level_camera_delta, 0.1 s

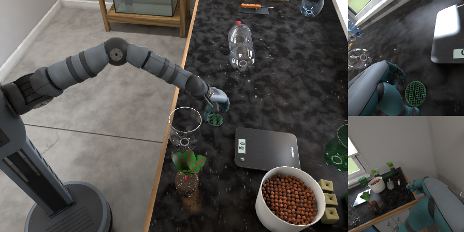R -439 492 146, 63 54 56, 71 -9 -70, 96, tips 15 -12 123, 21 106 124, 4 106 125, -13 107 122, -28 104 102. L 148 810 668, 0 100 0, -87 0 -50, 49, tips 15 -3 125, 15 -90 125, 6 -43 74, -10 -40 66, -21 -39 60. Camera 849, -1 78 63, 100 2 0

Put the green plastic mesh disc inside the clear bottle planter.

R500500500500500500500 L500503500500500500501t500500500i500499500m500500500r500500500l501500500
